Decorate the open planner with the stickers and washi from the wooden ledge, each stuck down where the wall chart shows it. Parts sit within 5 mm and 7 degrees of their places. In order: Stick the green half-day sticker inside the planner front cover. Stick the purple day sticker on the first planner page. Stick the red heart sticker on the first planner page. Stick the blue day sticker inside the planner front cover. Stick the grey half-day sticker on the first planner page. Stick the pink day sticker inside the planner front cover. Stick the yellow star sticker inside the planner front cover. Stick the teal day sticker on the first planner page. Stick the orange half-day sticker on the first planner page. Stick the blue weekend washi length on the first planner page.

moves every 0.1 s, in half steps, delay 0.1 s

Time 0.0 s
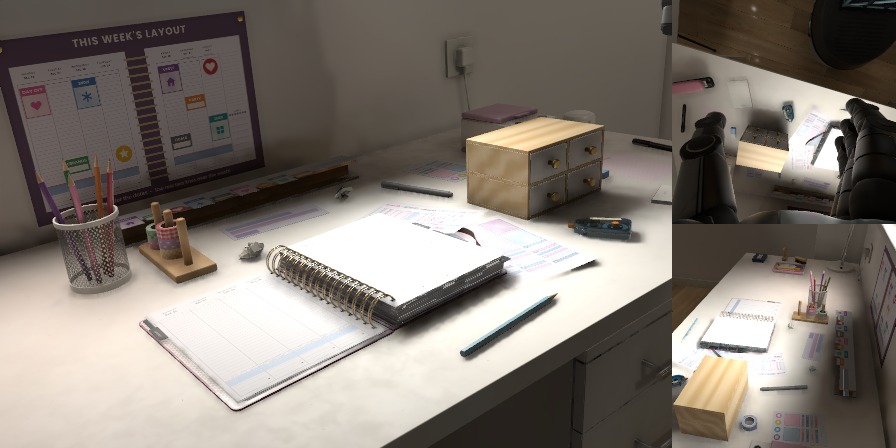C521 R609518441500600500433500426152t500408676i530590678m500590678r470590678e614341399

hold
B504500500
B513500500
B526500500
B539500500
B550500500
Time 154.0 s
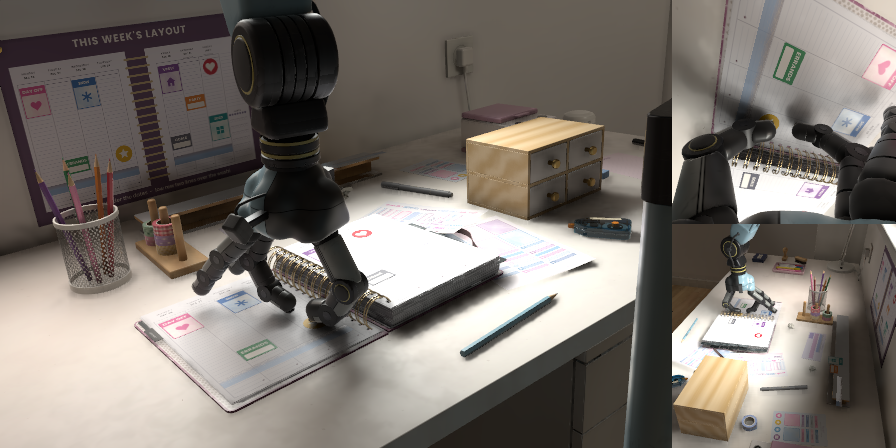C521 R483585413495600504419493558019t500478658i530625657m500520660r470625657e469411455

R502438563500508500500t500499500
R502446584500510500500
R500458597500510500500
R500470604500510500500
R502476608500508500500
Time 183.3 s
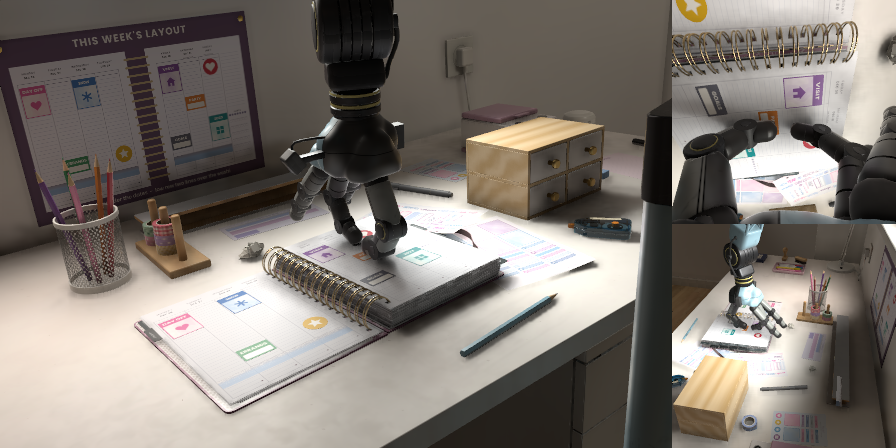C521 R502582447496600506450493586016t500479658i530625657m500518660r470620661e506401469

R511480581500488500500t500503499i500498502m500496499r500503497
R512480597500482500500t500505497i500493506m500493497r500499500
R515484605500480500500t500501500i500501500m500500501r500505495
R516486606500480500500m500502501r500505496
R514488607500480500500t500499501r500506495
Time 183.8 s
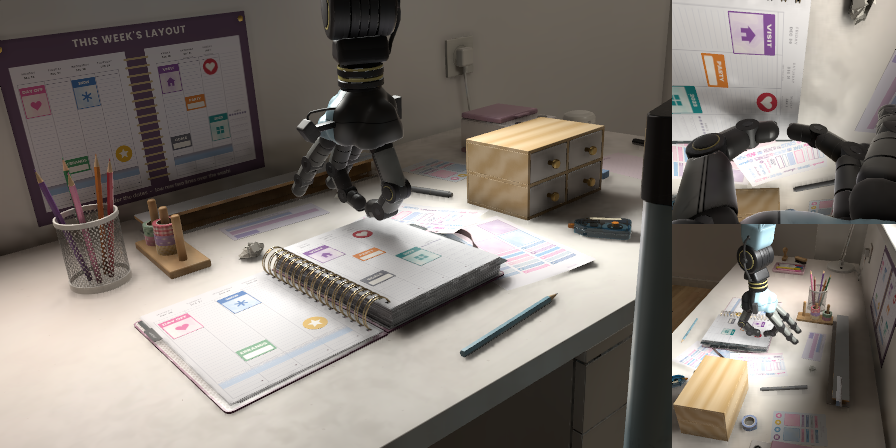C521 R505578471496600505438493578011t500481658i530623658m500516659r470618663e511393469

R515490609500480500500r500505496
R515494609500480500500r500505496
R514496607501480502500
R514496607501480502500
R514496607500480500500
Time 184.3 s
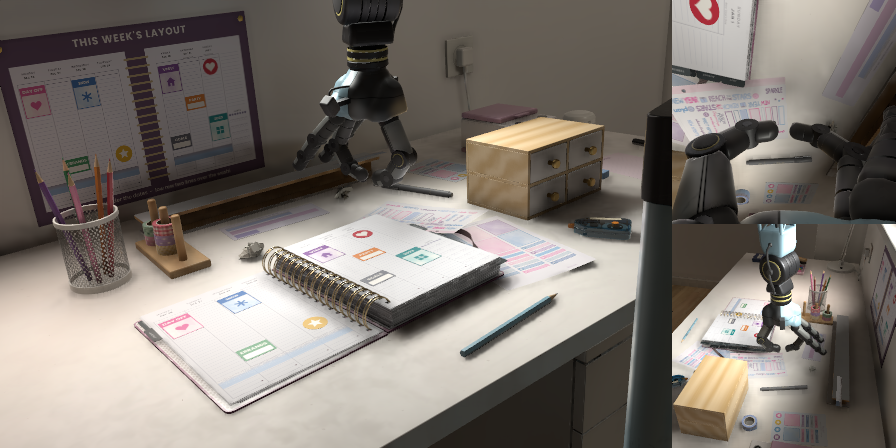C521 R509577499495600504424493565013t500481658i530625657m500517660r470623659e522395471

R514498607502480499500
R514500607503480501500
R515500609501480502500e540544507
R514502607501480502500
R514502607503480501500
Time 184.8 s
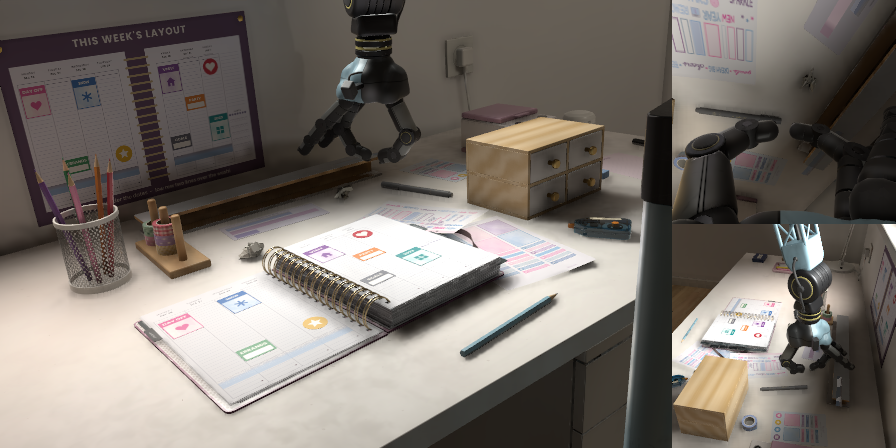C521 R513576528494600503413493549013t500481658i530625657m500517660r470623659e532406473

R512504601503480501500
R514506596502482499500
R510508579500486500500
R506508558503492501500
R504504536503496501500
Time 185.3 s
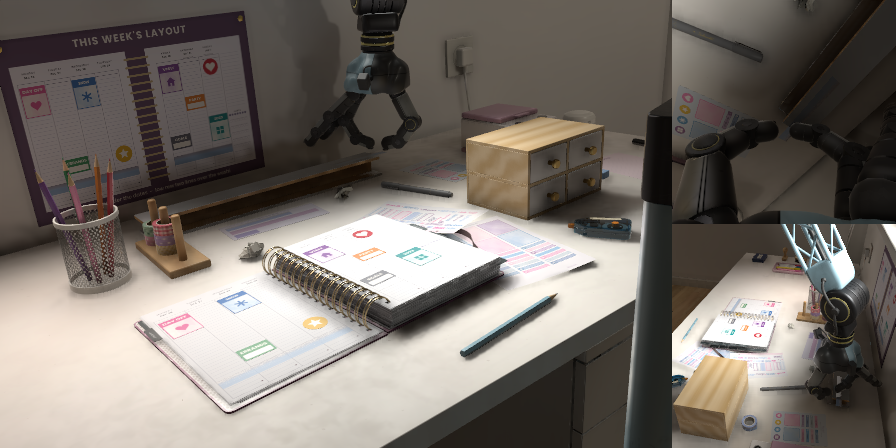C521 R515578551494600502407493536013t500481658i530625657m500517660r470623659e537423473

R502502515
hold
hold
hold
hold
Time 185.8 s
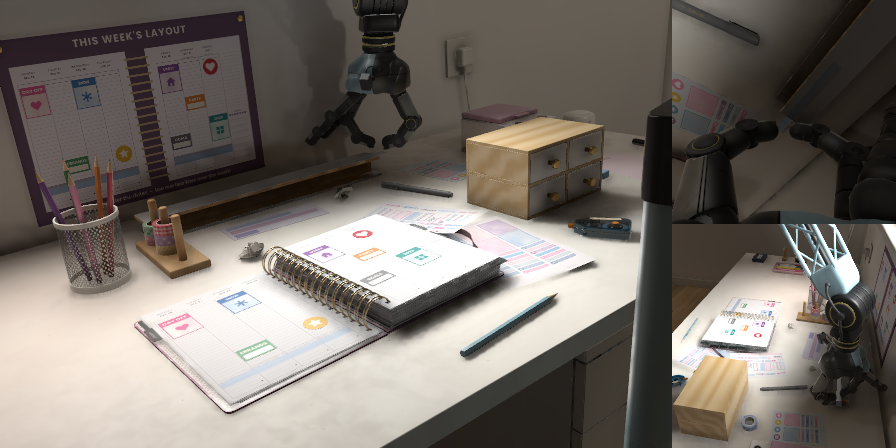C521 R516578553493600502407493536013t500481658i530625657m500517660r470623659e537425473

R498510501
R499518503
R498520501
R499512503
R500506500
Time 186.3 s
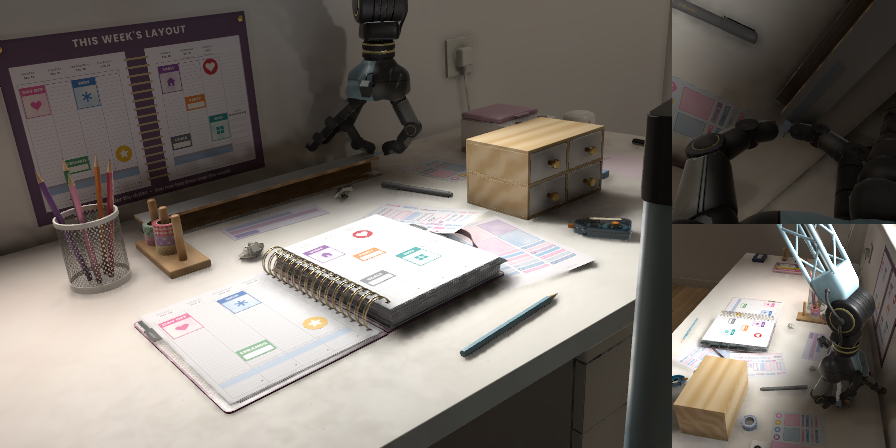C521 R515582553493600502407493536013t500481658i530625657m500517659r470623659e536429473

hold
hold
R499502498m500497501
R497502499m500496501
R496502500
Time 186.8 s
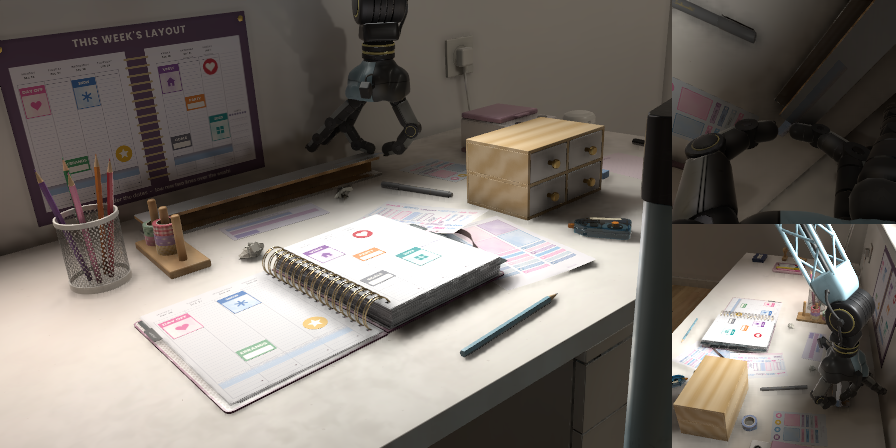C521 R515582553493600503407493536011t500481658i530625657m500515659r470623659e536429473

Rm500496501
R498502501m500496501
R497502499m500496501
R496504500m500496501
Rt500501500m500499500
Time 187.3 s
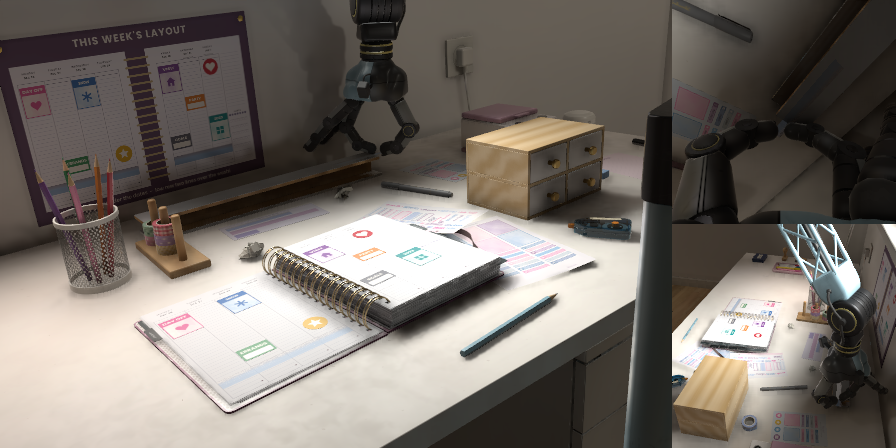C521 R514582554493600503407493536005t500481658i530625657m500509659r470623659e535430473

R497502499499500498500t500503499i500496504m500498499r500499501
R499502498498500494500i500493506r500497502
R497502499497500492500t500503499r500496503
R497500499497500492500i500495504r500496503
Ri500494504r500493505
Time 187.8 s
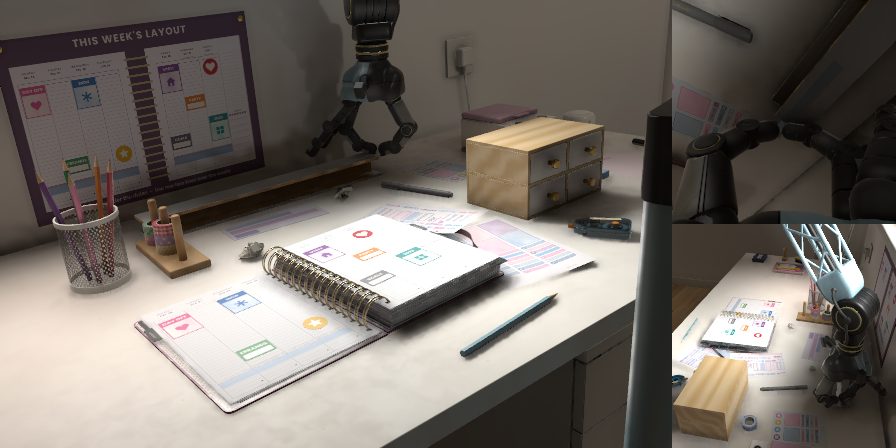C521 R514582554498600501407498536002t500482658i530618663m500507658r470619662e532431473

Ri500494504r500493505
R497496499t500502499i500494504r500493505
R494490499
R493486497t500502499i500498502m500499500
R492484495t500503499
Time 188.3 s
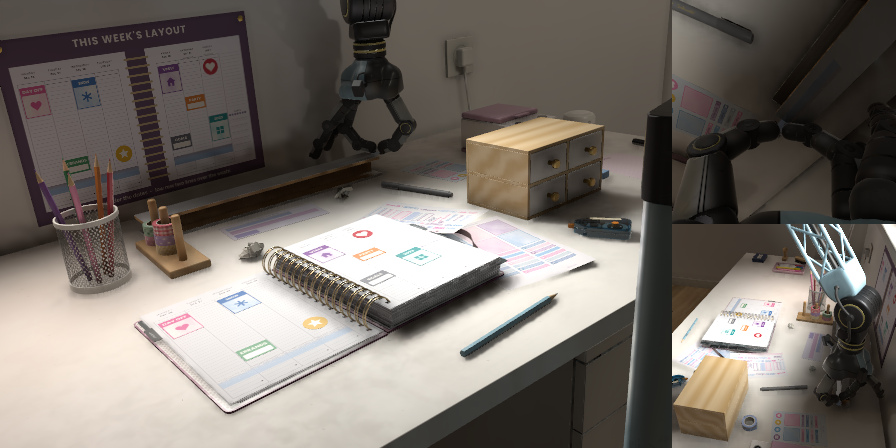C521 R514580553498600501407498536001t500483658i530612667m500507658r470611668e531429473

R491480494i500499501
R490476495
R487472494
R486468493
R486464493
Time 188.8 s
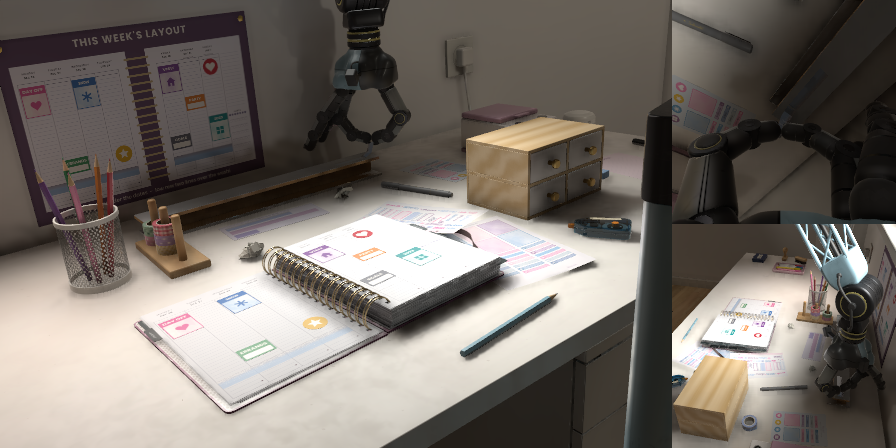C521 R511574551498600501407498536000t500484658i530610668m500507658r470611668e529421473

R485462491t500502499m500499500
R482458487
R480456487
R484454489m500499500
R488462493
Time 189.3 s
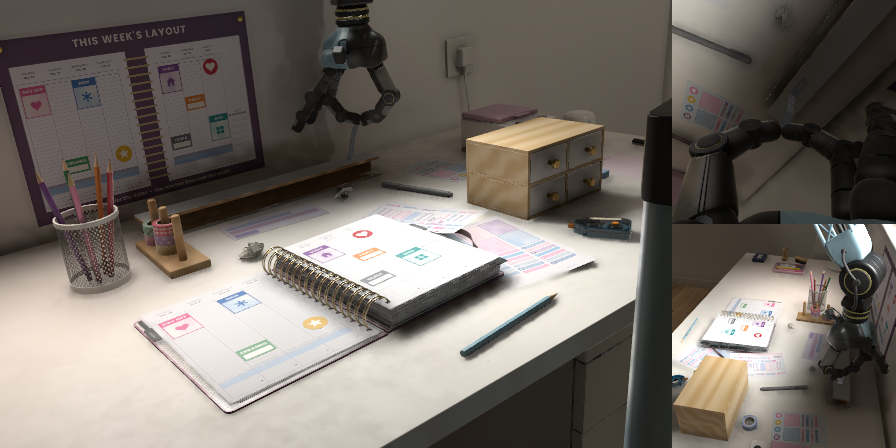C521 R506564548499600501407498536000t500485657i530610668m500506658r470611668e527408473

R493476497
Rm500499500
R499500498
Rt500502500
hold
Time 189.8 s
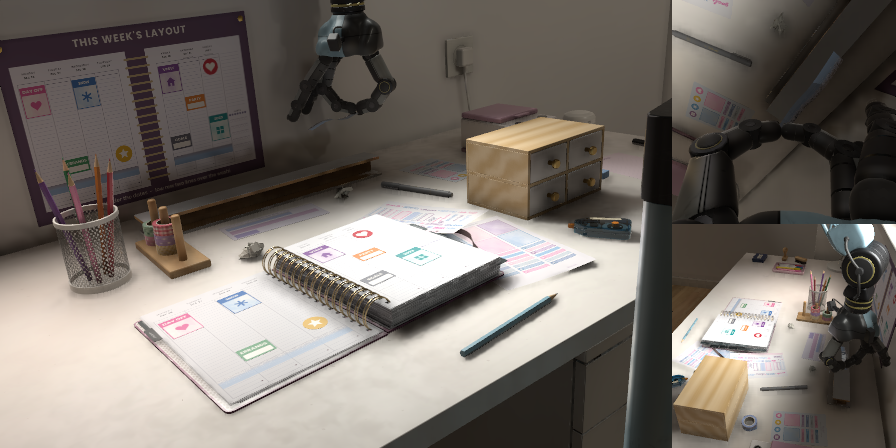C521 R506561548499600501407498536000t500485657i530610668m500506659r470611668e527405473

hold
Rm500498500
hold
hold
Rt500502499
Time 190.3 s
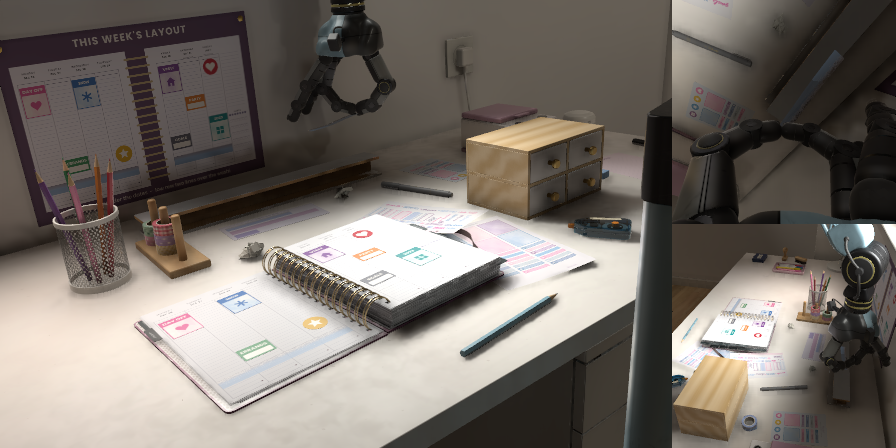C521 R506561548498600501407498536000t500486658i530610668m500506659r470611668e527405473

Rm500498499
hold
hold
hold
hold
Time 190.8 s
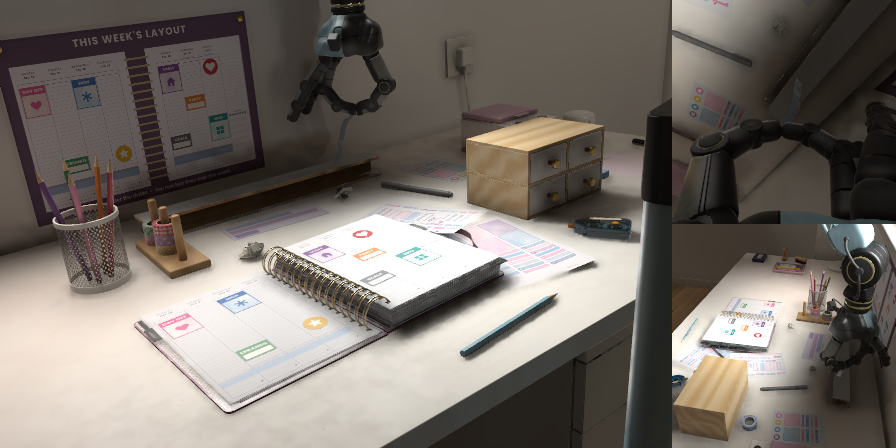C521 R506561548498600501407498536000t500486658i530610668m500506659r470611668e527405473

hold
R502490480
R504482455
R506480425
R509486402
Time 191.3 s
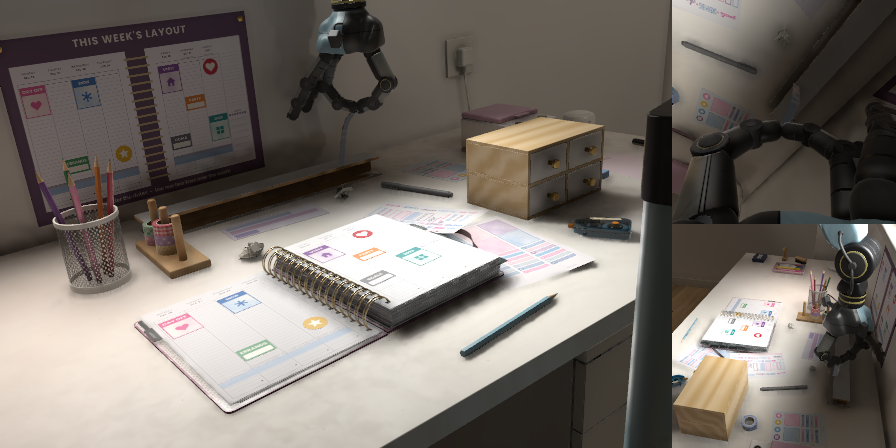C521 R506558539498600501407498536000t500486658i530610668m500506659r470611668e527397472

R511490391497498499500
R511492386
R510494385
R510496385499498498500
R512496385
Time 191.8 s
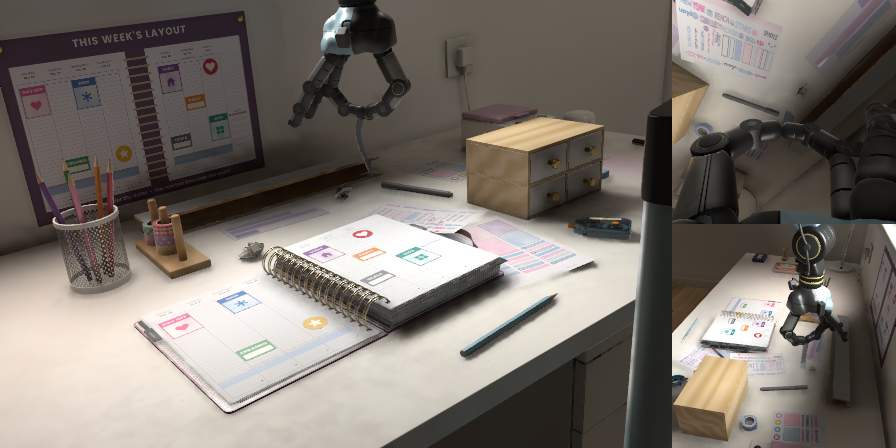C521 R509556510499600501406498534000t500486658i530610668m500506659r470611668e524380467

R510498385
R512500385
R510500385497498499500
R511500386
R510502385
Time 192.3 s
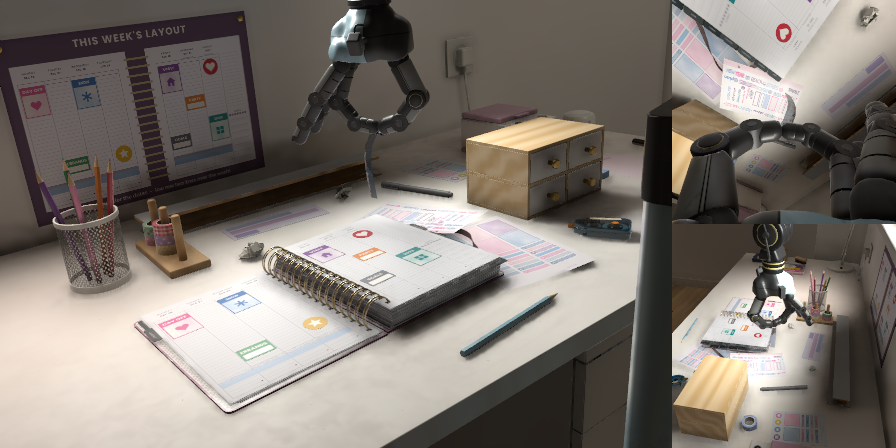C521 R512556479499600501406499533000t500486658i530610668m500506659r470611668e517372464

R510504385499498498500
R510504385
R510506385
R512506385
R511508386499498498500
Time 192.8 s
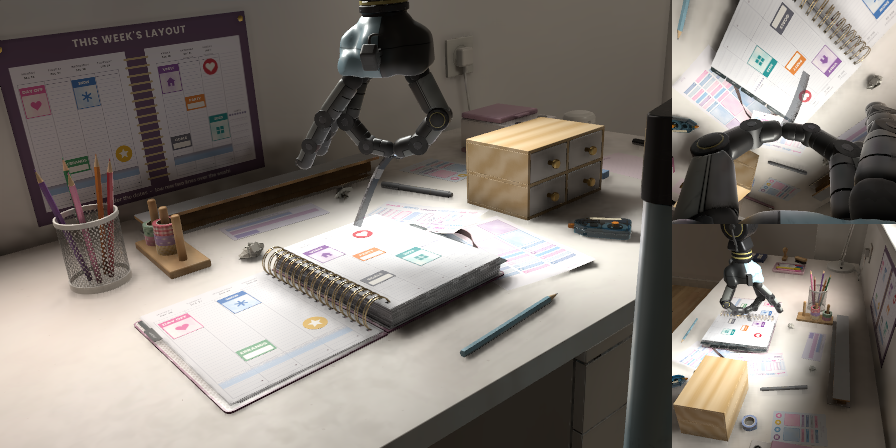C521 R515557449499600501405499532000t500486658i530610668m500506659r470611668e506373462

R511510386
R508512393e460542504
R510512404
R509512425500498500500
R506512446
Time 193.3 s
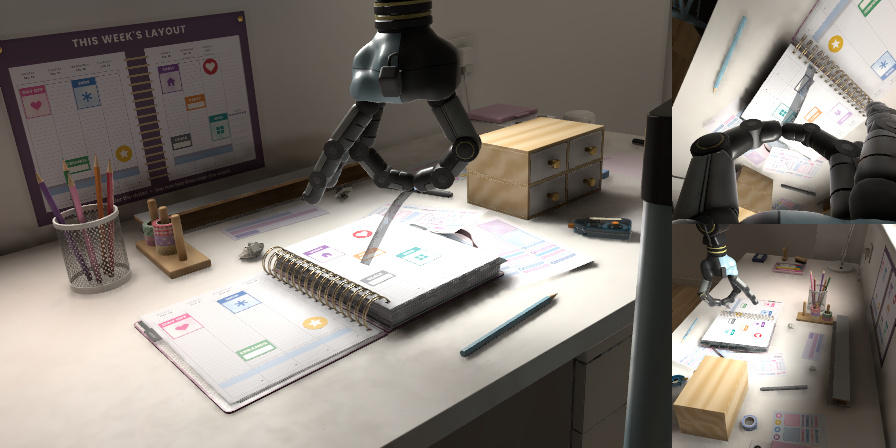C521 R518560423500600501405499531000t500486658i530610668m500506659r470611668e495384463

R501508471
R501502490
hold
hold
hold
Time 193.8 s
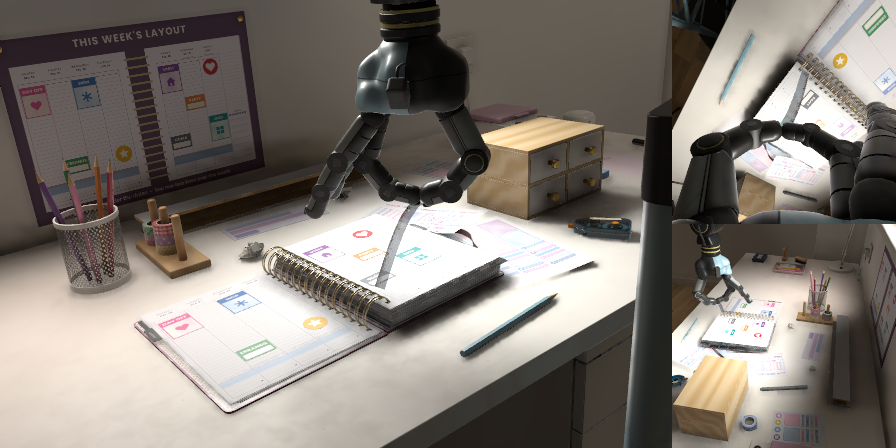C521 R518561419500600501405500531000t500486658i530610668m500506659r470611668e494387463

hold
hold
hold
hold
hold
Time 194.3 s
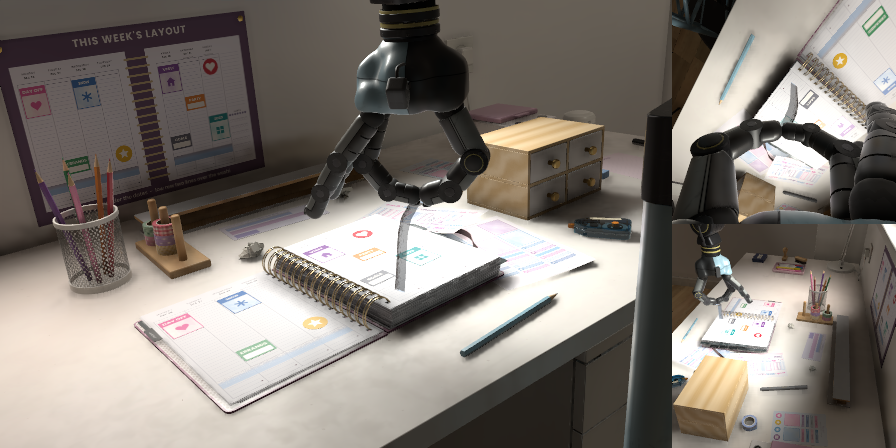C521 R518561419500600501405500531000t500486658i530610668m500506659r470611668e494387463

R493502504
R487508509
R489516509498500501500
R499522506499500503500
R512528507
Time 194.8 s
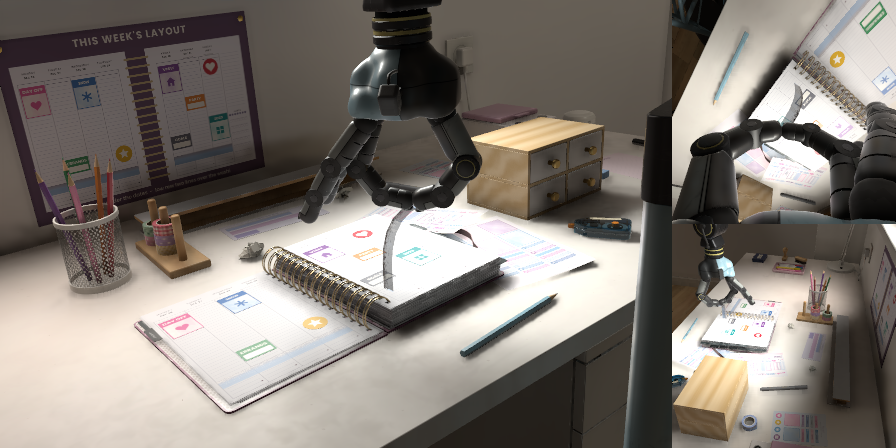C521 R516564421499600500405499531000t500486658i530610668m500506659r470611668e494389463

R518532510502500503500
R523534509
R524534511502500503500
R524532511500500504500
R521532510
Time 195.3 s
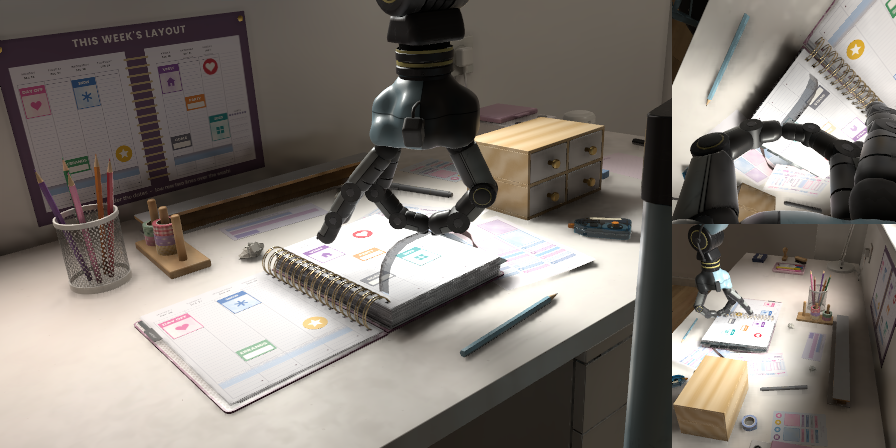C521 R522572424496600501405496531000t500486658i530610668m500506659r470611668e502399468

R519532507502500503500
R515530505
R513526506501500502500
R510522505501500502500
R507516503
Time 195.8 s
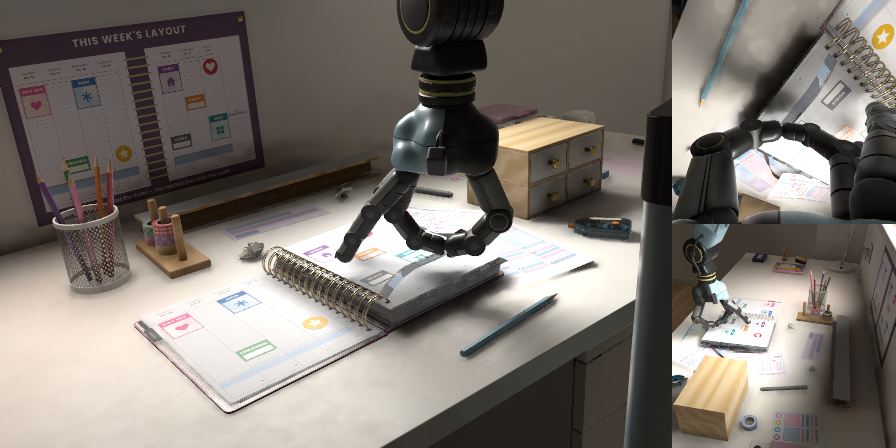C521 R526580426494600502405494531000t500486658i530610668m500506659r470611668e508407470

R504512500501500502500
R502506499
hold
Rt500501499
hold
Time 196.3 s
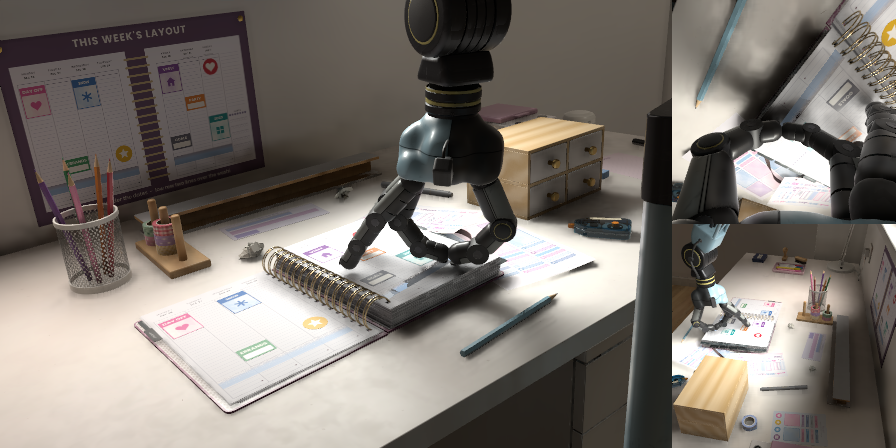C521 R526582426493600502405493531000t500486658i530610668m500506659r470611668e510409471

R500500500
hold
hold
hold
hold
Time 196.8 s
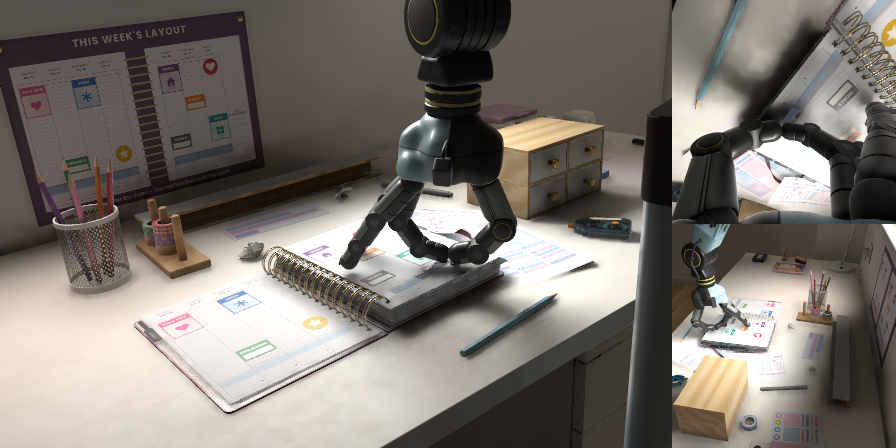C521 R526582426493600502405493531000t500486658i530610668m500506659r470611668e509409471

R501500502500502500500
R504500502500506500500
R505500504500506500500
R506500506500506500500
R505500504500506500500
R505498504500506500500m500499499
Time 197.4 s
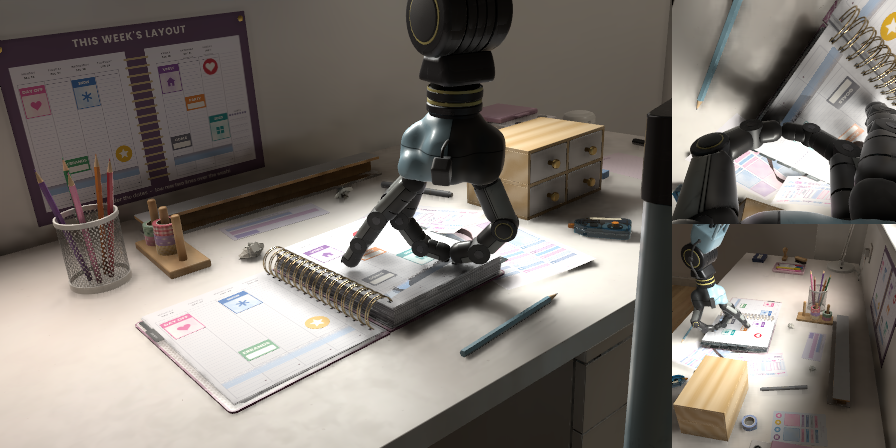C521 R527582427494600503407493536000t500486658i530610668m500506659r470611668e512408471

hold
Rt500502499m500498499
hold
hold
hold
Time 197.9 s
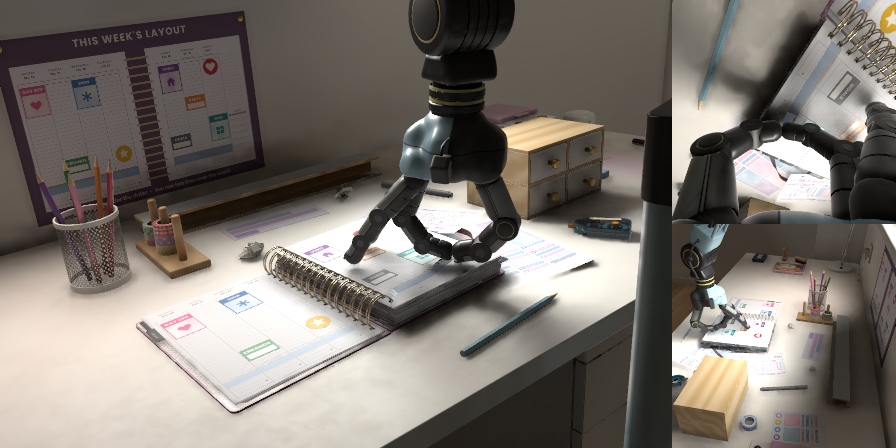C521 R527581427494600503407493537000t500486658i530610668m500506659r470611668e513408471

R498500501
R497500502
R495500503
hold
hold
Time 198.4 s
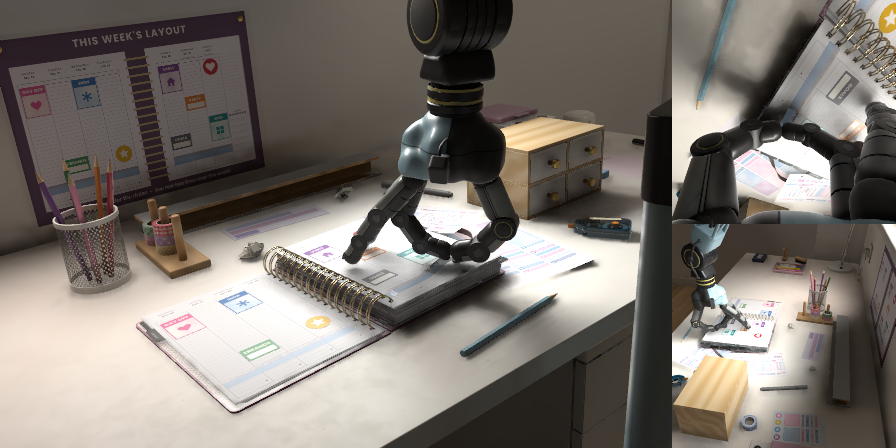C521 R527581427494600503407493537000t500486658i530610668m500506659r470611668e512408471

hold
R497492499
R496482498
R494472494
R492466491
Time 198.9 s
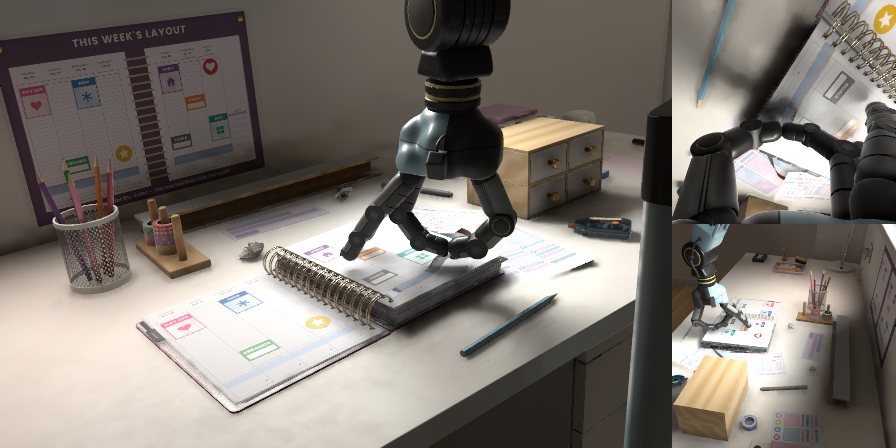C521 R526579427494600503407493537000t500486658i530610668m500506659r470611668e511405471

R488464489e497466495
R484464486e497464495
R484466486e486468493
R482470483e479472492
R480476484e480482491
